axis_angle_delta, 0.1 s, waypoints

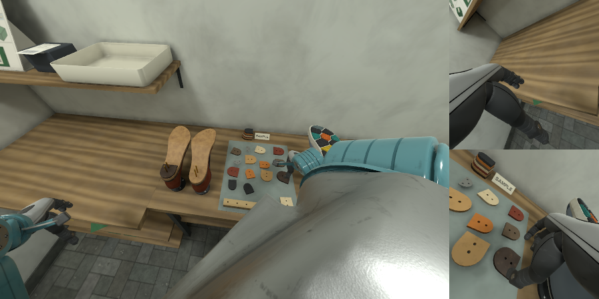R 195 -507 66, 0 1 -100, 42 -91 0, 44, tips 15 6 121, 15 88 121, 6 43 74. L 482 184 187, 0 0 -100, -100 0 0, 96, tips 15 12 123, 21 -106 124, 4 -106 125. Base. Head -42 49. Camera 109 -52 628, 48 -44 -76, -67 -74 0

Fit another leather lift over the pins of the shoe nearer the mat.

right position: -1.5 -0.4 -2.6; rotation: -0.14 0.13 -0.98 3.1; gripper: 4.4; thumb: 0.0 0.1 0.0; index: 0.0 0.0 0.0; middle: 0.0 0.0 0.0
left position: 0.0 0.0 -0.1
base: 0.0 0.0 0.0
head: 0.1 0.0
